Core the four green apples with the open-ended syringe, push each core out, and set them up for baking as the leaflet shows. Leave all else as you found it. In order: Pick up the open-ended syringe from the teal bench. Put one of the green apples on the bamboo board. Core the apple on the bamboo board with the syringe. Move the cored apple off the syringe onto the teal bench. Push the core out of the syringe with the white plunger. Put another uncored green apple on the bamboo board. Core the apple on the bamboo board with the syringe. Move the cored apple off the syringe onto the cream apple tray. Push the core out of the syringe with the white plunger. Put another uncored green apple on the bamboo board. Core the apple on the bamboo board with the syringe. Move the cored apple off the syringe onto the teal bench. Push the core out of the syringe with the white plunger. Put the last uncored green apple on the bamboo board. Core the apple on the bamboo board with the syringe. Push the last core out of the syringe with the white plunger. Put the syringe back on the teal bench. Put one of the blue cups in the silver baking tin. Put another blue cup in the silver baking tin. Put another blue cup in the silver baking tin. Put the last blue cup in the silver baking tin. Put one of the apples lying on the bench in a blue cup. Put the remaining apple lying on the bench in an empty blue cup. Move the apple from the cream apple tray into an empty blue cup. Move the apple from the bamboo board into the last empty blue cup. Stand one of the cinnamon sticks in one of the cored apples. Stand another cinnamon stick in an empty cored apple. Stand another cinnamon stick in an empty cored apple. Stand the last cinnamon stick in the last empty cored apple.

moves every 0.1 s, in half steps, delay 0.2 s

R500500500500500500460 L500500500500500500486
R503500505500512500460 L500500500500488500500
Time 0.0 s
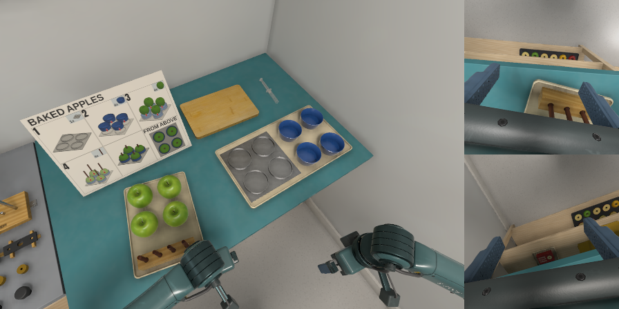C560 R574666263500600500408500462110e639625228 L489669258500600500408500462110e432624210

R507498515500532500460 L498498501503470501500
R512496528501556502462 L498496504506444501500
R519494538501578502500 L496496505507422500500
R525494544499592503500 L497496507509412499500
R525494544499596503500 L497496507509408499500
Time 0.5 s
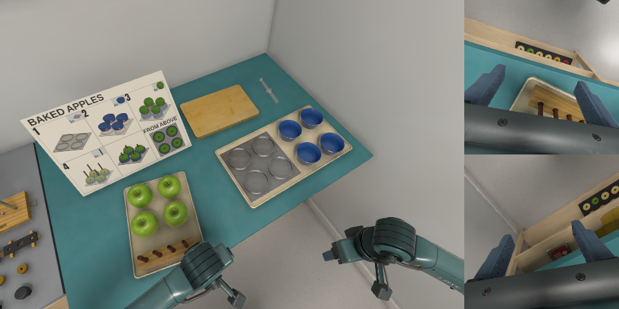C560 R576665267500600500400500491075e639625228 L488668259499600502423501436096e432623210

R526496543500596500500 L496496505511408498500
R528496542500596500500 L496496505510408496500
R530496540500594500500 L496494505510408494500
R531496539500594500500 L496494505512406493500
R533496538500596500500e497492502 L496496505512408493500
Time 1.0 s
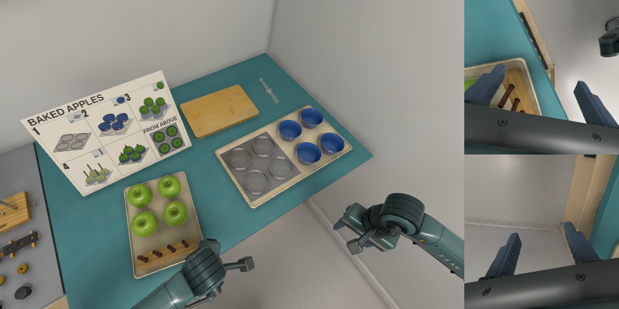C560 R584664279499600501436499577060e638625229 L487667261496599510505510401096e431619208

R535496537501596502500e497492502 L496496505513408490500
R536498536501596502500e498496501 L497494507514408489500
R537500534500596500500e498502504 L496494505513408487500
R538500531500596500500e497504507 L498494504512410485500e498484492
R539500530498594501500 L498494504514410484500
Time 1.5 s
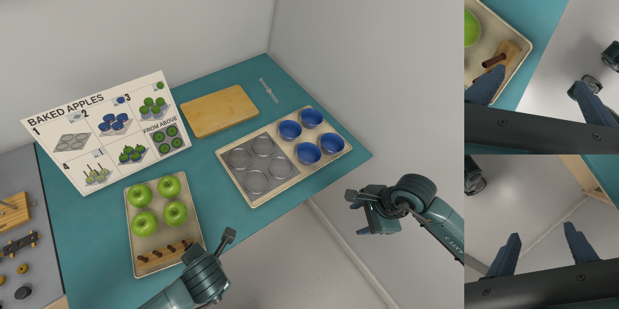C560 R592663289498600501511499599060e638624230 L486665262494598517573516434096e431617207

R541500529498594501500 L499494506514410484500
R540502527499596498500 L497494507516410483500
R541502524499596498500 L498494504514422484500
R542504523499596498500 L497494502510440486500
R539504518499584498500e496494505 L499496503506462491500
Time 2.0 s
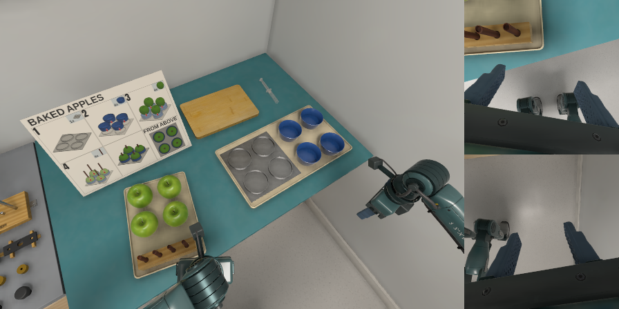C560 R602663297499600501584500555060e637624231 L485664263491597523599506511096e430613206

R529504513499564498500e497490502 L499498503
R519502507500540500500 L500500500502496499500
hold
hold
hold
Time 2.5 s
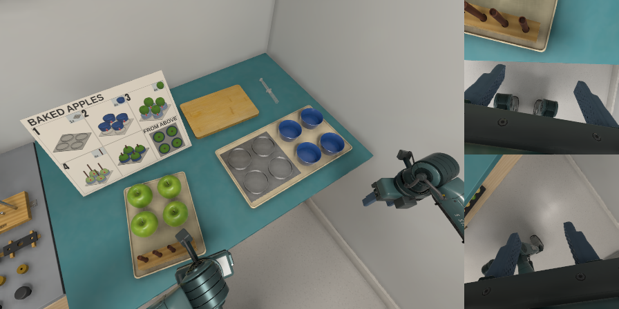C560 R610664300500600500600500499060e636623232 L485663263491596526594500534096e430612205

B500499501
R500500500500500500500 B501497503
B501494506
B502492509
B503489512
B504486515
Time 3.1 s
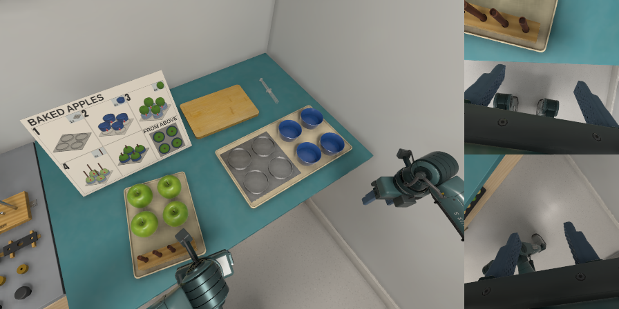C560 R610664302500600500600500500060e637623235 L485663264491596525594500535096e431612205

B505483517
B505480520
B506478523
B506476526
B507473528
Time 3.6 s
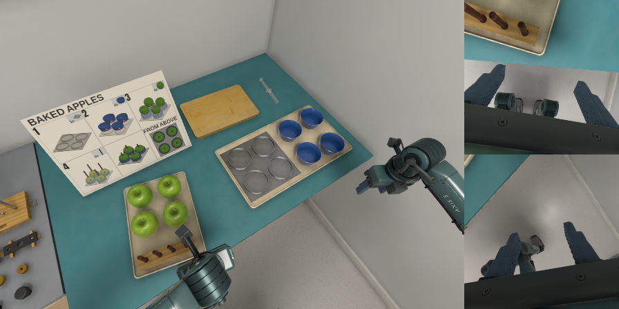C560 R608664311500600500600500505060e638623244 L485663266489596525592500540096e434612204

B508471530
B509469532
B509468534
B509466535
B510465537
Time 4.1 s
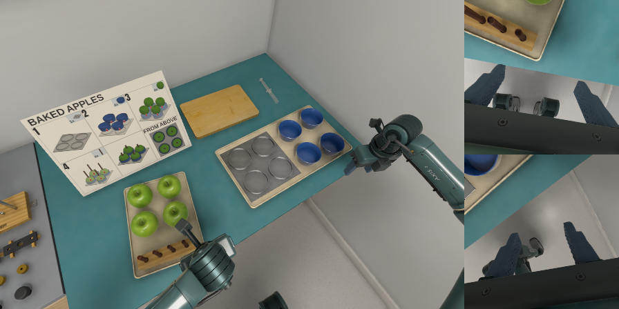C560 R602664329500600500599500516060e640623265 L485663271487596524587500550096e441612204

B510463539
B511462540
B511461540
B511461541
B511460542
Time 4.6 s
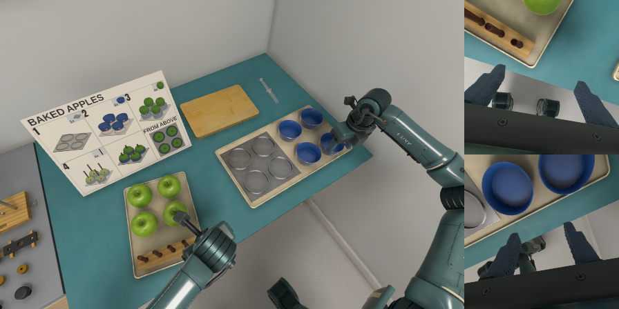C560 R592664350500600500596500530060e638623293 L485663276484596522579500561096e450612204

B512460542
B512460542
B511460542
B511460542
B511461541
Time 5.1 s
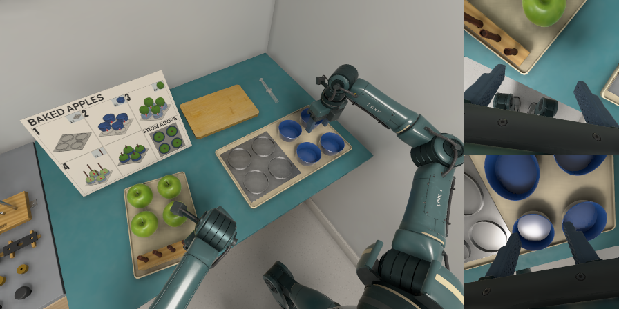C560 R578664372500600500590500544060e632623323 L483663283480596519569500573096e460612206

B511462540
B511463539
B510464538
B510465537
B509466535
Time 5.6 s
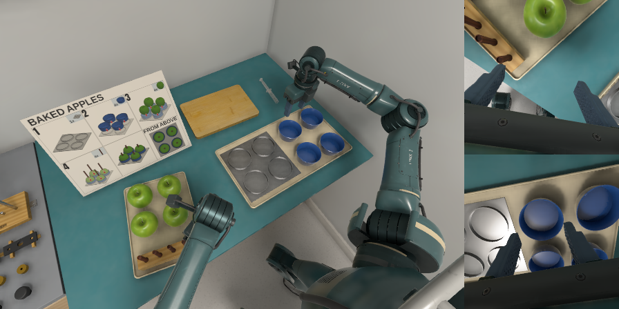C560 R561664391500600500582500557060e622623351 L481663288478596516557500582096e470612209

B509468533
B508470531
B508473529
B507475527
B506477525
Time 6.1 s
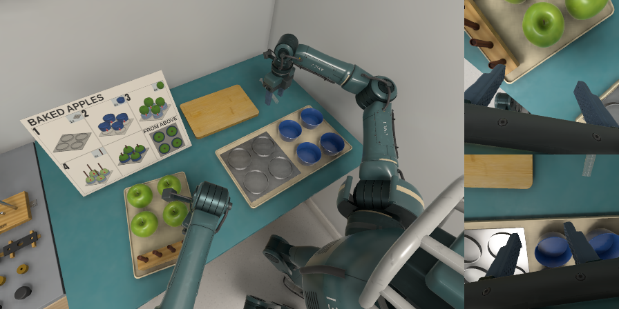C560 R544664405500600500574500567060e610623373 L478663293476596513546500589096e477612213

B505478522
B505481519
B504484517
B504487514
B503490511
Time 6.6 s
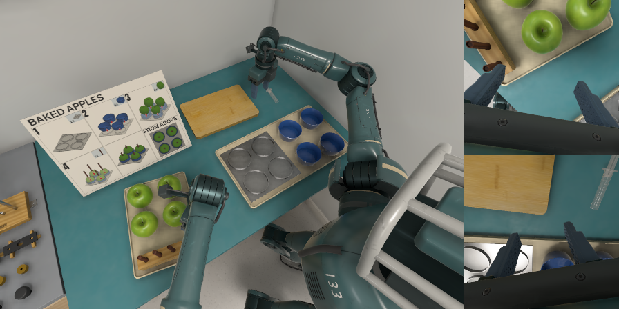C560 R531664414500600500568500573060e600623387 L475663296475596510538500593096e482612216

B502492508
B501495505
hold
hold
hold
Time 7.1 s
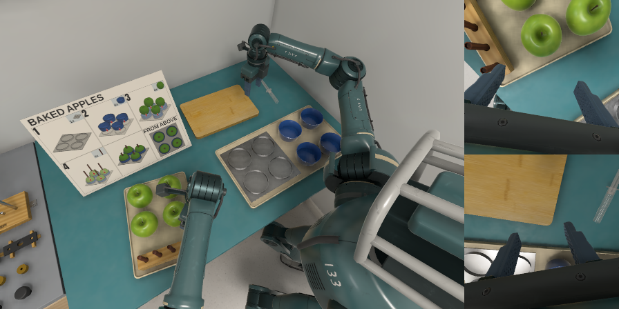C560 R526664417500600500565500576060e595623393 L474663297475596509534500594096e484612217

R521500527500510500500 L490498504507504515500
R544500555500522500500 L480498510512506530500
R564500581500532500500 L471496513517508543500
R572500594502538499500 L466494517522510550500
R576502601502540499500 L465492515524512554500
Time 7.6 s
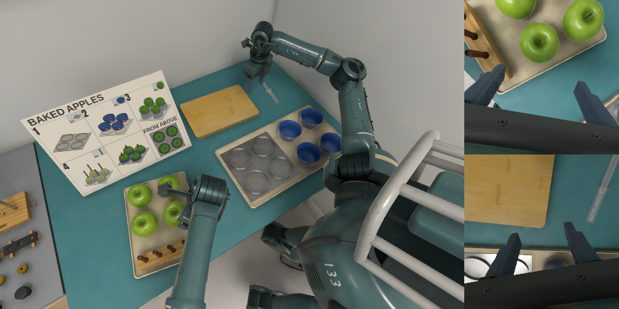C560 R530664422500600500571500571060e597625393 L472663298465592514536500593096e484611216

R574504598500538500500 L467490515524512551500
R567520586500534500500 L475490513521510541500
R553538571502528499500 L482492509516508530500
R531554542503516498500 L490496506509504515500
R512556516
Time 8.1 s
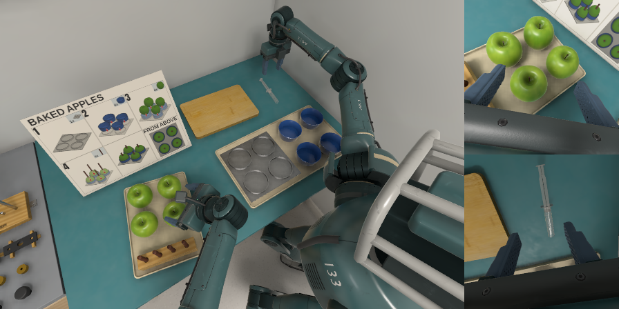C560 R548665448499600499590501543060e598627393 L464661302431564535545500589096e484611212

R502538503 L500500500501500502500
R500514500500500500500
hold
hold
hold
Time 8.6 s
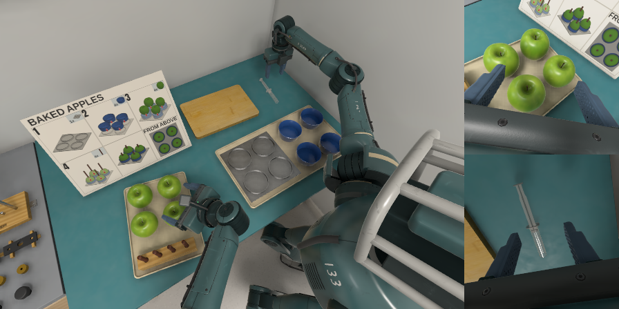C560 R552676453500600500593500536060e598630394 L463660302427557539547500588096e483612211

hold
R498500501
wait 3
R487526494500496500474
R475552487500492500500
R478564488
